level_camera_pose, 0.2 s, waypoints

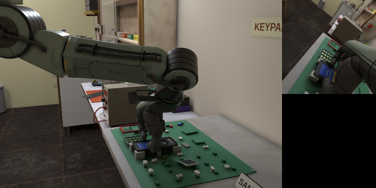R 17 318 668, -3 100 4, -29 -5 96, 23, tips 22 27 129, 22 86 131, 8 52 87, -13 49 77. Base. Camera 342, 0 26 97, 100 1 0
R504580417497600504471495596023t500500500i500500500m500500500r500500500 B500500500

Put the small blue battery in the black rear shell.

R504578417497600504471495596023i500499500m500500502r500500501
